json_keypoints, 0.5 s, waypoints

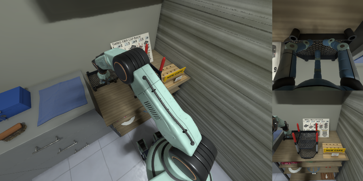R 644 224 78, 31 5 -95, 35 92 16, 33, tips 0 -24 147, 21 12 147, -21 12 147. Base. Camera 40 182 691, 53 -22 -82, -39 -92 0
{"arm": {"points": [607.2, 218.0, 192.3, 635.2, 200.0, 74.0, 653.4, 248.8, 82.7], "thumb": [0.0, -24.1, 146.9], "index": [21.3, 12.5, 146.8], "middle": [-21.0, 12.3, 146.9]}, "base": [0.0, 0.0, 0.000]}

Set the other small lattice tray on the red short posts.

{"arm": {"points": [618.8, 222.3, 138.2, 647.2, 205.8, 20.1, 664.4, 251.7, 28.3], "thumb": [0.0, -22.5, 146.9], "index": [20.4, 11.9, 146.7], "middle": [-20.2, 11.5, 146.9]}}
